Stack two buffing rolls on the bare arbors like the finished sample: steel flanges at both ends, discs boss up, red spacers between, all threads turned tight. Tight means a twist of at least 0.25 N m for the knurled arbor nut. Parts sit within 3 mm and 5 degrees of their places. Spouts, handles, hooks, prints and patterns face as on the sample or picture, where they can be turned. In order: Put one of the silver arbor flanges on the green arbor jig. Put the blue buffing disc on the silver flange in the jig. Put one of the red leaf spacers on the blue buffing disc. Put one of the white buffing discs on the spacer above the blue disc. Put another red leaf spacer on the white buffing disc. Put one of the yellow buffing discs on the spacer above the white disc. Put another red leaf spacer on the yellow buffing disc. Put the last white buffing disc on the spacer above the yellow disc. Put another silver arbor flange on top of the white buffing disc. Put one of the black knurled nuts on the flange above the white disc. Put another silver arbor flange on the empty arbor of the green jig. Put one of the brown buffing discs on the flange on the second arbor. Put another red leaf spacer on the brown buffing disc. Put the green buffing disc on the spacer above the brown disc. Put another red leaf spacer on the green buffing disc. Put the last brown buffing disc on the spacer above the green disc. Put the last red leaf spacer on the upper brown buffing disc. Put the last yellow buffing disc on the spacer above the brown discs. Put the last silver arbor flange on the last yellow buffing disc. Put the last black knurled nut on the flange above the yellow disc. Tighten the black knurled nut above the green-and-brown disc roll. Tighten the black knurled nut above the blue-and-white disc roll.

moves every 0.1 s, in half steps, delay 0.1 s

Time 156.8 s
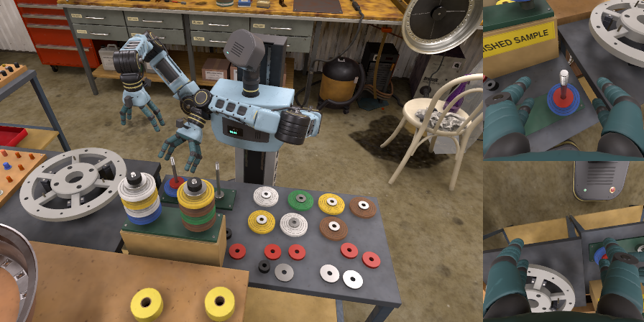C541 R414653479500600500595500470112t519434631i519566631m481566631r481434631e411616553 L449663445458564435416500554097t519557631i519444631m481444631r481556631e540632446

L546404521500502500500
L566420503500506500500
L592446478500510500500
L613470456500512500500
L625490442500514500500
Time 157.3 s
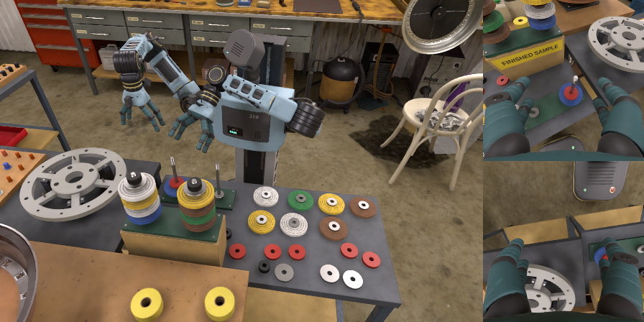C541 R414653479500600500595500470112t519434631i519566631m481566631r481434631e411616553 L461648446456564437418500558098t519557631i519443631m481443631r481557631e549628446

L630504436501514498500
L630514436500514497500
L627524436500512497500
L623538438501512498500
L622550440501512498500
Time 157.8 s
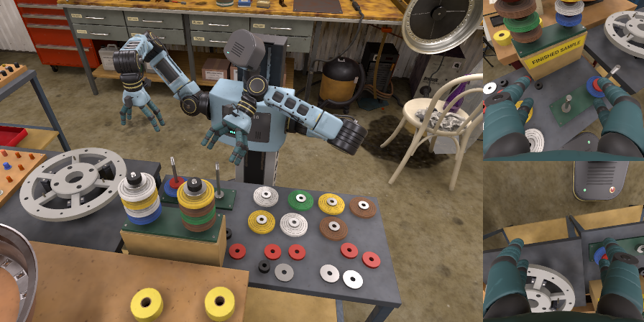C541 R415653479500600500595500470112t519434631i519566631m481566631r481434631e411616553 L491650431449564443425500567098t519557631i519443631m481443631r481557631e587641439

L618560442501512498500
L614568444500512500500
L610574446500512500500
L607578447501512498500
L606580448500512497500
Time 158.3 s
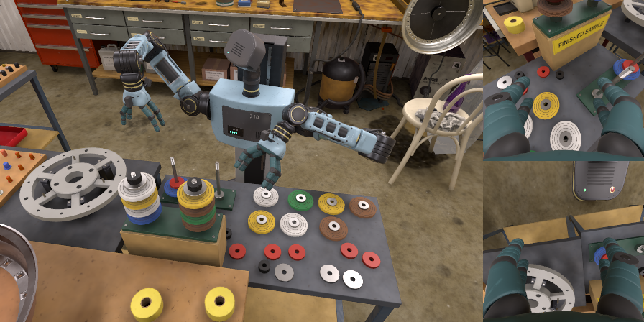C541 R415653479500600500595500470112t519434631i519566631m481566631r481434631e411616553 L515665419443564448432499574098t519557631i519443631m481443631r481557631e616659453

L603580449501512498500
L602578450500510500500
L598576452500510500500
L585568460498508499500
L568560467498508499500
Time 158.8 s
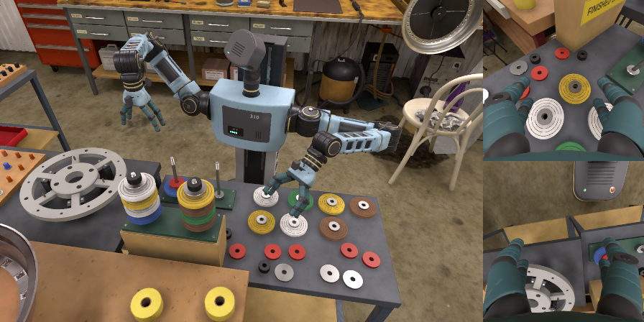C541 R415653479500600500595500470112t519434631i519566631m481566631r481434631e411616553 L534680409439564453438499579098t519557631i519443631m481443631r481557631e629664473

L545548478
L528534488
L512520497
L504508501
L502502501501500498500
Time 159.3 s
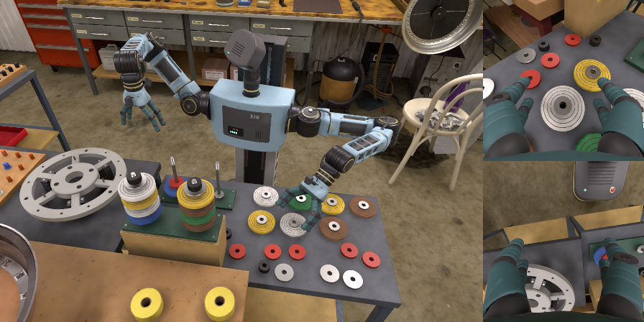C541 R415653479500600500595500470112t519434631i519566631m481566631r481434631e411616553 L542689405438564454441500580098t519557631i519443631m481443631r481557631e632664481

hold
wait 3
L499500502
L496500502
hold
hold
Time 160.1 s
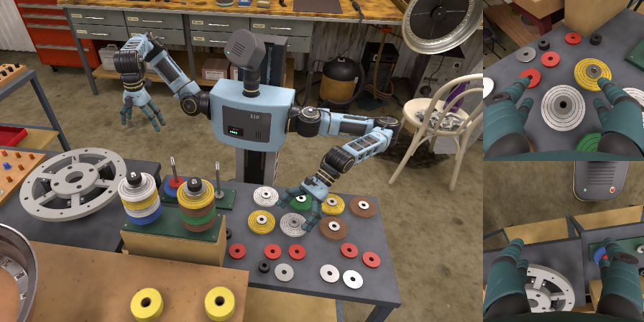C541 R415653479500600500595500470112t519434631i519566631m481566631r481434631e411616553 L542689405438564455441500581098t519557631i519443631m481443631r481557631e632664481

hold
L499508502
L499518502
L500532503
L502540501e503506502
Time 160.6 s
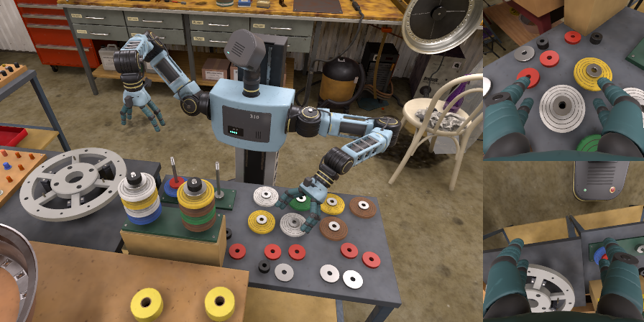C541 R415653479500600500595500470112t519434631i519566631m481566631r481434631e411616553 L541692405438564455441500581098t519557631i519443631m481443631r481557631e632664481

L502536501e500508503
L500526500t500495500i500505500m500505500r500495500
L500514503i500510500
L500508503t500495500i500504500m500505500
Lt500495500i500504500m500505500r500495500
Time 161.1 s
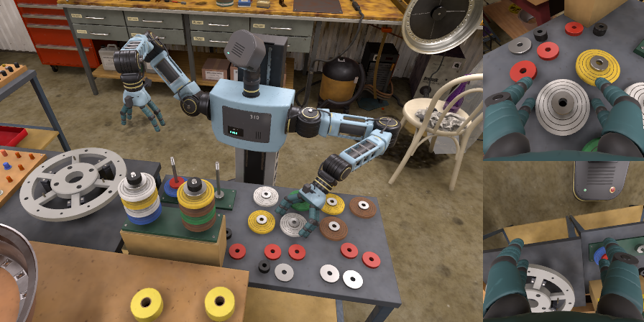C541 R415653479500600500595500470112t519434631i519566631m481566631r481434631e411616553 L542697405438564455441500581088t519553631i519449631m481447631r481553631e632665481

Lt500495500i500503500m500505500r500495500
Lm500505500r500495500
Lt500492501i500513501m500514501r500487501
Lt500482500i500529498m500530499r500470499
L499498502t500477498i500535495m500538496r500462496
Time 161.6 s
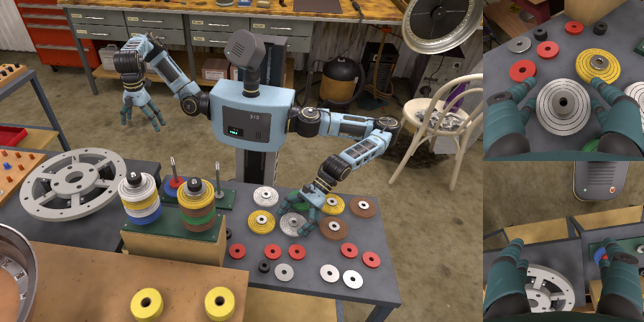C541 R415653479500600500595500470112t519434631i519566631m481566631r481434631e411616553 L542697405438564455441500581073t519545632i519456632m481451631r481550631e632665482

L499488502t500505499i500492499m500502500r500498500
L499472502r500498500
L499446502r500497500
L498424503m500503500
L485400507t500502500r500496500
